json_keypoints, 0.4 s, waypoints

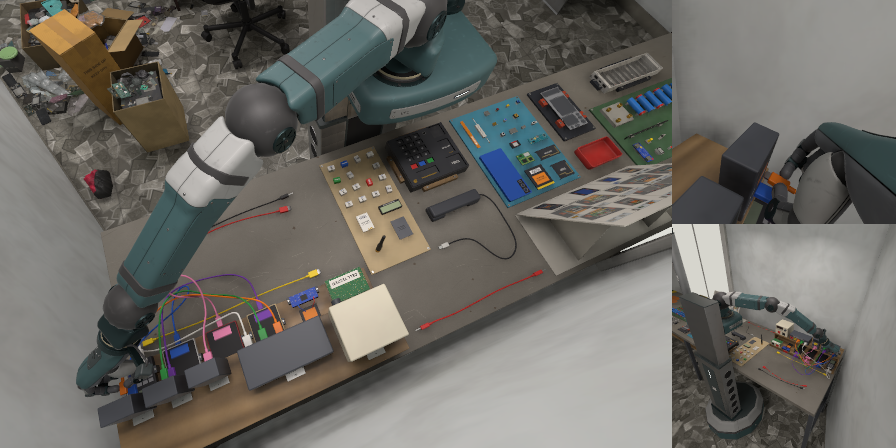R 405 -726 943, 38 -5 -92, -5 -100 3, 2, tips 18 34 107, 19 56 108, 6 45 62. Base. Camera 520 -355 1690, -33 18 -93, 40 92 3
{"arm": {"points": [359.3, -720.6, 1053.7, 405.2, -715.4, 942.4, 404.2, -737.2, 943.1], "thumb": [18.0, 33.7, 106.7], "index": [18.6, 56.3, 107.8], "middle": [6.2, 44.9, 62.0]}, "base": [0.0, 0.0, 0.000]}

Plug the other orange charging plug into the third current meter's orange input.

{"arm": {"points": [362.0, -719.6, 1053.7, 407.8, -715.1, 942.4, 406.8, -735.5, 943.0], "thumb": [18.2, 44.4, 101.0], "index": [21.1, 45.6, 100.3], "middle": [6.2, 44.8, 62.1]}, "base": [0.1, 0.0, 0.000]}
